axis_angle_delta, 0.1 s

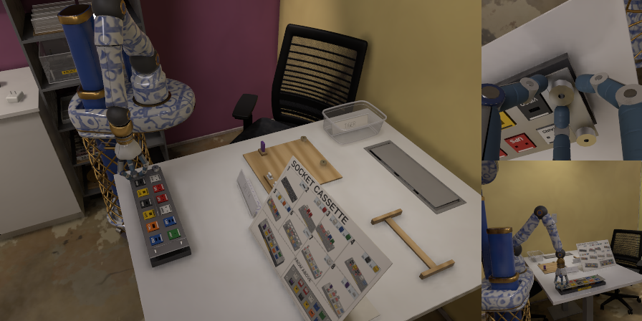R 53 -342 66, 0 -1 -100, 49 87 -1, 34, tips 0 -25 147, 22 12 147, -22 13 146. Base. Camera 514 -1331 962, -5 77 -64, 100 5 -2

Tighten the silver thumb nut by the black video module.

position: 0.0 0.0 0.1; rotation: 0.00 0.00 1.00 2.5; gripper: 3.4; thumb: 0.0 -0.1 -0.1; index: 0.0 0.0 0.0; middle: 0.0 -0.1 0.0
base: 0.0 0.0 0.0
